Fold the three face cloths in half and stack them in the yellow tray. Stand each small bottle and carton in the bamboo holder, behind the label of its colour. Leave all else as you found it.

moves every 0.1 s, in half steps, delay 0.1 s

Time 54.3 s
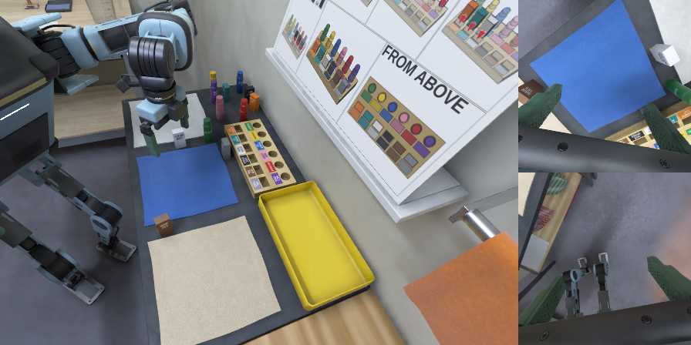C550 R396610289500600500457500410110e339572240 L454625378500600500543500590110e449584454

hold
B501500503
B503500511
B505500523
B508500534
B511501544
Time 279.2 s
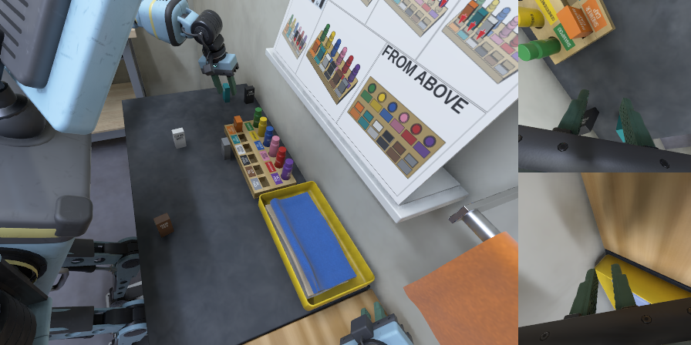C550 R569649285541562567433570476019e482606208 L485636452525597504409522535042e395585464

L497502531482474510500
L497500531483474508500
L497500531483474508500
L496500533480474509500
L496500533480474509500
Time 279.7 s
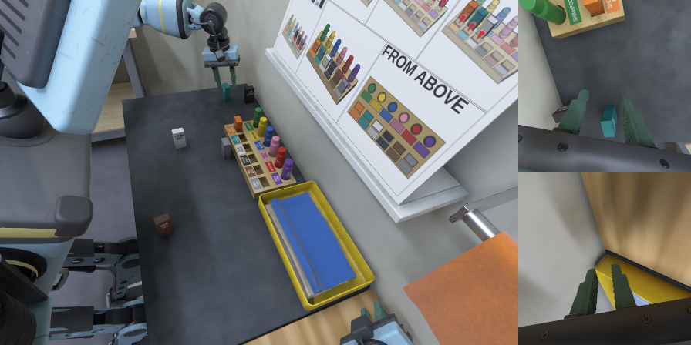C550 R569649285541562567433570476019e482606208 L484636461517598492402518507042e397586464

L497502534482474510500e512498496
L497500531482474510500
L498498529482474510496
L497502531482474510500
L498502532481476507500
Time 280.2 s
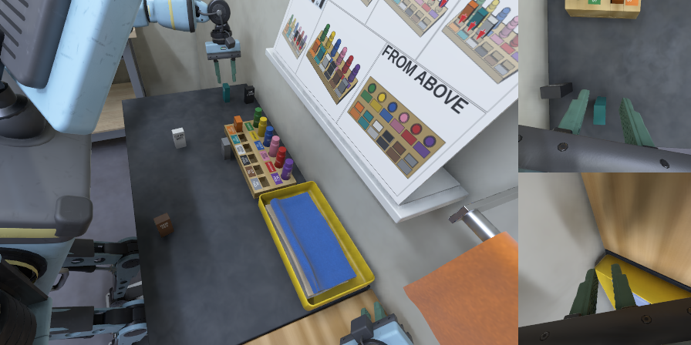C550 R569649285541562567433570476019e482606208 L483637469512597477402507480038e400587463

L498506529484480506500
L496510524490484505500
L495516518495490504500
L496520514499496502500
L499518509
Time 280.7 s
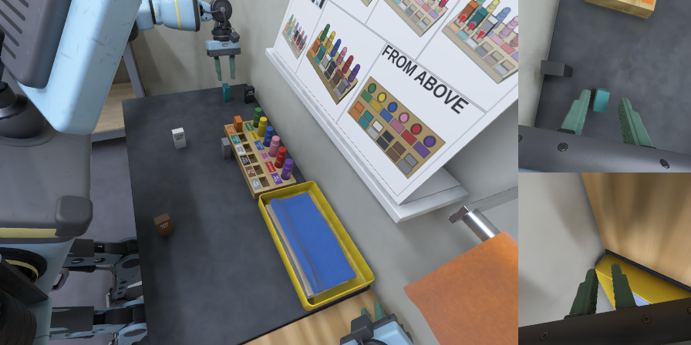C550 R569649285541562567433570476019e482606208 L482639476511594468406500465038e404589462

L498512506
hold
hold
hold
L500506500
L500512500
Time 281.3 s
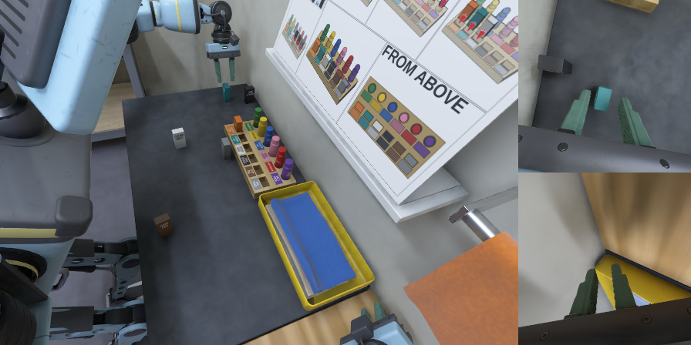C550 R569649285541562567433570476019e482606208 L481642477512594468406500465038e405591462

L501524498
L499532497498500499500
L498536499
L500534500
L500526500
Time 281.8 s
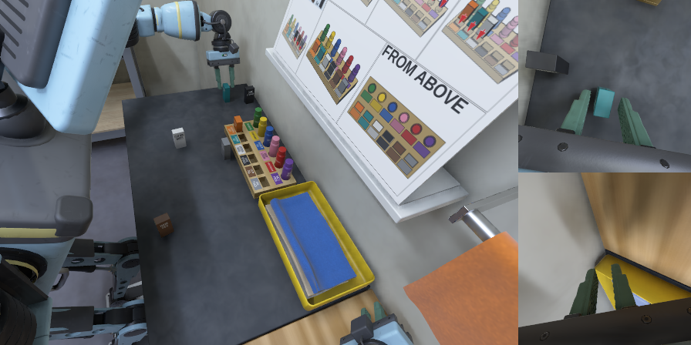C550 R569649285541562567433570476019e482606208 L481649477512594467406500465038e404594463

L500516500
L500508500
hold
hold
L500500500500500500496
hold
